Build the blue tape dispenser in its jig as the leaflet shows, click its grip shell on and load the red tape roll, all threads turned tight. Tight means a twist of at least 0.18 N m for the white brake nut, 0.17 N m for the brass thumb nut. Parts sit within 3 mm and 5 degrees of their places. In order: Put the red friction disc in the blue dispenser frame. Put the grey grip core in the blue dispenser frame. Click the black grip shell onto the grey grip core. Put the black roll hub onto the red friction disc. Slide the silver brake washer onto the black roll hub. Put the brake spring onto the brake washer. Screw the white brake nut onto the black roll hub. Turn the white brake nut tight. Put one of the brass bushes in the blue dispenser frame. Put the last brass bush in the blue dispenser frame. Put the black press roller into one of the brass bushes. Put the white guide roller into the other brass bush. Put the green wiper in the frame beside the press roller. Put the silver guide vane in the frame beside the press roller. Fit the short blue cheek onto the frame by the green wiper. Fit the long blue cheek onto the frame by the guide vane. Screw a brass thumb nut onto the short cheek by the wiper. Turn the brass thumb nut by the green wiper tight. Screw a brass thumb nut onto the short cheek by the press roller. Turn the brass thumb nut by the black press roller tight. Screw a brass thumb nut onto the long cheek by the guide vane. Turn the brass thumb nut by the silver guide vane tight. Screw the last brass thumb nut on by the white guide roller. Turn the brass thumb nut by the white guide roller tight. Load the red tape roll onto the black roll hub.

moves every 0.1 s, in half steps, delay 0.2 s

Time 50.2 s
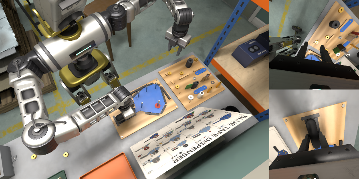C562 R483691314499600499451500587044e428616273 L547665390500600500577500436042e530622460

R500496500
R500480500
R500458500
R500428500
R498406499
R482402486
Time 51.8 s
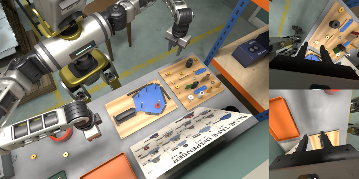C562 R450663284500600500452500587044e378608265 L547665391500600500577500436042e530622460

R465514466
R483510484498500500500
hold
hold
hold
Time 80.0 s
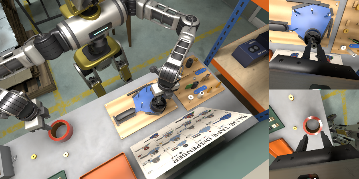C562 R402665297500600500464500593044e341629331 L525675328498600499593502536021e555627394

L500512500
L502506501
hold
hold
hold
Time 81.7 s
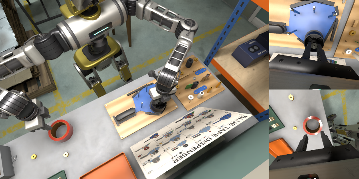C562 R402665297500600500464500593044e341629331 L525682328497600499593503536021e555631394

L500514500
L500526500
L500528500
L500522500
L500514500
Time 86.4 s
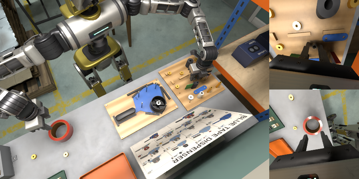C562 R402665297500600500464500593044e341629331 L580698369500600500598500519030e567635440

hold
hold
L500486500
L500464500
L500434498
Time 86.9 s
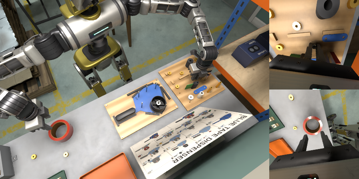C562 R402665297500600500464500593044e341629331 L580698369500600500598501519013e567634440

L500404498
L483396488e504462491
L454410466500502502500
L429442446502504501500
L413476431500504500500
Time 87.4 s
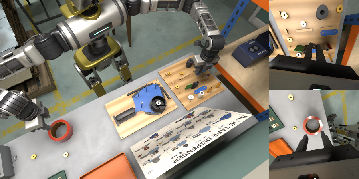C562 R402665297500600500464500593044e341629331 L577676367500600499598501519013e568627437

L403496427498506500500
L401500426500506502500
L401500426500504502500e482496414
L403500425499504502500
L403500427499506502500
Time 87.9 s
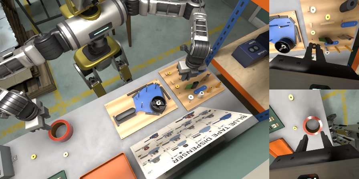C562 R402665297500600500464500593044e341629331 L555671350499600500599501514013e567627420

L405502427
L421508440498502500500
L445518460498502500500
L470524479
L489524490
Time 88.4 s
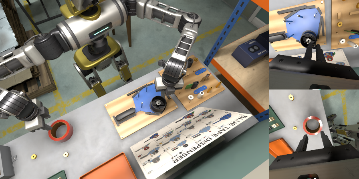C562 R402665297500600500464500593044e341629331 L529671331498600500599502511013e557627397

L500518498
L500512500
L500508500
hold
hold
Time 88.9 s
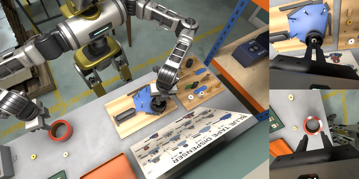C562 R402665297500600500464500593044e341629331 L525677328498600499599502510013e555630394

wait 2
L500506500
L500510500
L500510500e500496498
L500508500
L500508500
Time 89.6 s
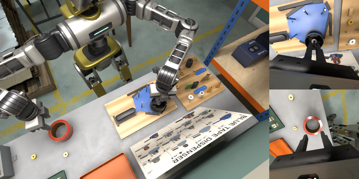C562 R402665297500600500464500593044e341629331 L525679328498600499599502510013e555630394

L500510500
L500510502
L500506502
hold
hold
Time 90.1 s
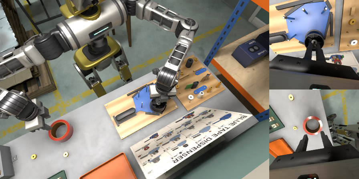C562 R402665297500600500464500593044e341629331 L525681328498600499599503510013e555631394

L500514500
L500526500
L500526502
L500522502
hold
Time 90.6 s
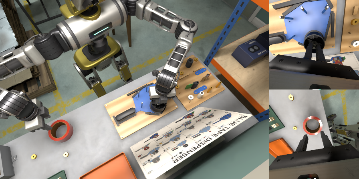C562 R402665297500600500464500593044e341629331 L525685327497600499599503510013e555633394

L500504502
hold
hold
L500502502502500500526
hold
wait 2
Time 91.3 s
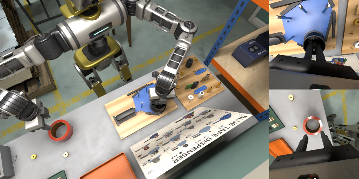C562 R402665297500600500464500593044e341629331 L525687328498600500599502510036e555634394

L500486500
L500466500
L513444501500486500500
L535428508500460500500
L555438513500436500500
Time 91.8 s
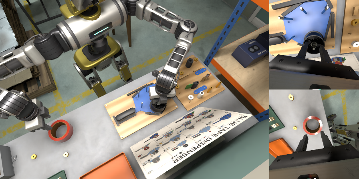C562 R402665297500600500464500593044e341629331 L525682328498600500599502511039e555630394

L566468516500418500500e521478534
L570490517502410500500
L570498517502408500500
L566500518501408498500
L565500519501408498500
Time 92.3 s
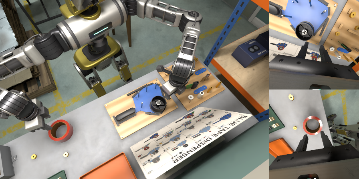C562 R402665297500600500464500593044e341629331 L541671332499600499568502573039e560626402

L564500517500406500500
L566502516500406500500
L568510518502408500500e508500523
L568524518502408500500e507502519
L555536513500420500500
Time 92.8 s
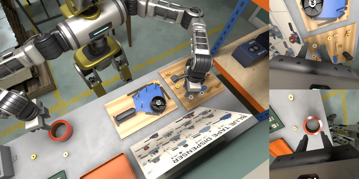C562 R402665297500600500464500593044e341629331 L560671337500600499485501599039e563627409

L529546507500444500500
L509542504500468500500
L502532501500486500500
L500520500
L500512498
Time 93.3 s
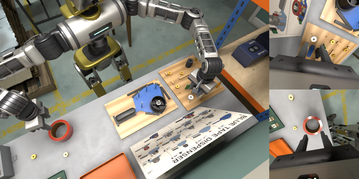C562 R402665297500600500464500593044e341629331 L569681339499600500436500577039e564630411

L500506498
hold
hold
hold
L498516500
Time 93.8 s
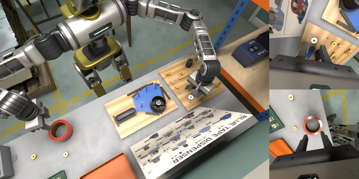C562 R402665297500600500464500593044e341629331 L570684339500600500435500576039e564632411

L500532500500500498500
L500550500
L500556500
L500548500
L500532500
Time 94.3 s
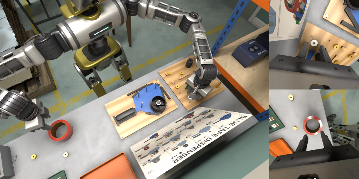C562 R402665297500600500464500593044e341629331 L569694339500600500435500576039e563636411

L500516500
hold
hold
L500500500500500500480
hold
hold
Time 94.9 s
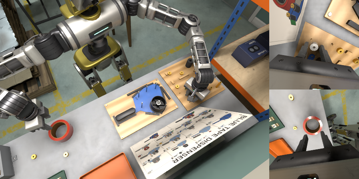C562 R402665297500600500464500593044e341629331 L570698339500600500435500576039e562638411

hold
L500496500
L500480500500500500492
L500458500e505474503
L500428500
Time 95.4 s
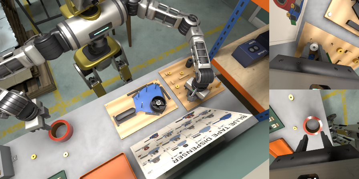C562 R402665297500600500464500593044e341629331 L570696339500600500435500576026e563638411

L496406499
L476404494
L452416489
L423448480500500502500
L403480475e488492470
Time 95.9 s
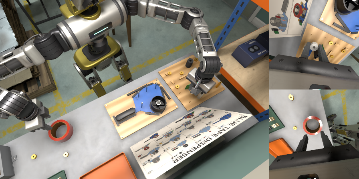C562 R402665297500600500464500593044e341629331 L566676338500600500435501576026e564629411

L394496473500500502500e484494463
L392500472
L394502473500498502500
L403506475
L430514483499500502500
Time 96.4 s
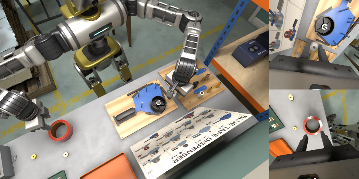C562 R402665297500600500464500593044e341629330 L535671331499600500434500575026e558627398

L458522490
L483524496
L496522499
L500516498
L500508500
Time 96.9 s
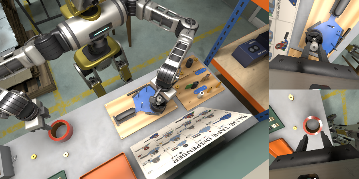C562 R402665297500600500464500593044e341629330 L525676328498600499434499575026e555630394

L500504500
hold
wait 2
L500500500
L502504500500500502500
L502508500
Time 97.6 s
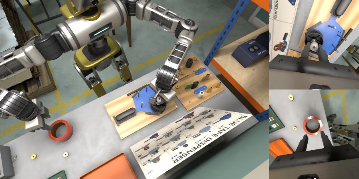C562 R402665297500600500464500593044e341629331 L525678328498600499434500575026e555631394

L500510500
L500510500
L500508500
L500508500
L500510500
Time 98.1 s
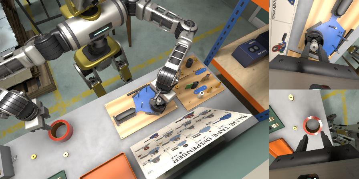C562 R402665297500600500464500593044e341629331 L525679328497600499434499575026e555632394

L500510500
L500510500
L500510500
L500508500
L500500500
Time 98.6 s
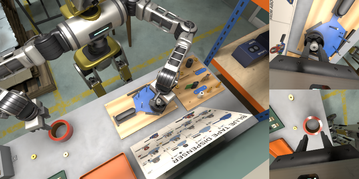C562 R402665297500600500464500593044e341629331 L525682328498600499434499575026e555633394

hold
hold
hold
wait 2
L500500500500548500500
L500500500498596499500
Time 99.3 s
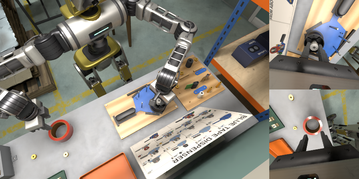C562 R402665297500600500464500593044e341629331 L525682328498600499434499575026e555633394

L500500500498612499500
L502500500498614499500e502488501
L502500500498614499500
L500500500498612499500
L500500500498612499500
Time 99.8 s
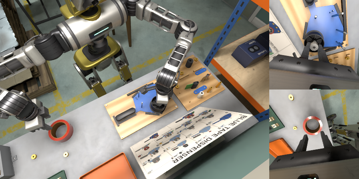C562 R402665297500600500464500593044e341629330 L524682328498600500529501596026e555632394

L500500500498614499500
L500500500498614499500e503490503
L500500500498614500500
L500500500498614500500
L500500500498612499500
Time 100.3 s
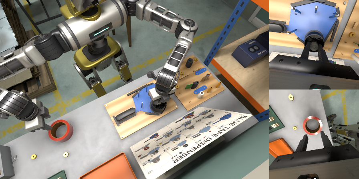C562 R402665297500600500464500593044e341630330 L525682328498600500598502519026e555631394

L500500500498612500500
L500500500498614500500e500496500
L500500500498614500500
L500500500498614500500
L500500500496614501500e503492503
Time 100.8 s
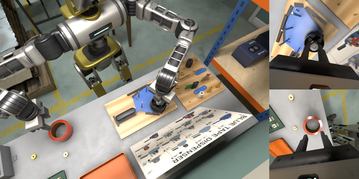C562 R402665297500600500464500593044e341629330 L525682328498600500562501422026e555630394

L500500500498614500500
L500500500498612500500
L500500500498612500500
L500500500498614499500
L500500500496614499500e503492503
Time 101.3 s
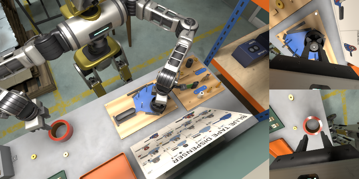C562 R402665297500600500464500593044e341629331 L525682328497600500460499408026e555630394

L500500500498614500500
L500500500498614499500
L500500500496614501500
L500500500498606500500e500494500
L500500500498564500500
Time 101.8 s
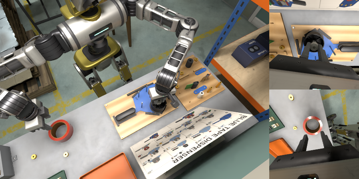C562 R402665297500600500464500593044e341630330 L525682328498600500400498493026e555629394

L500500500498522500500
hold
hold
L500500500502452500511
L500500500502402501500
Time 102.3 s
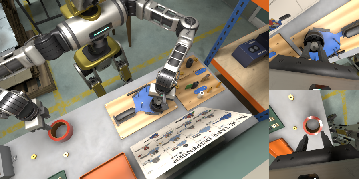C562 R402665297500600500464500593044e341629331 L525682328498600499403498522026e555628394

L500500500502386501500
L502500501502386500500e500498498
L500500500502384500500
L500500500502384501500
L500500500504386501500
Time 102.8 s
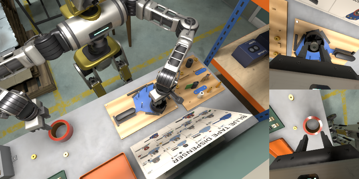C562 R402665297500600500464500593044e341629331 L525682328498600499431498428037e555629394

L500500500504386501500e500496500
L500500500502384500500
L500500500502384500500
L500500500502386501500
L500500500502386501500
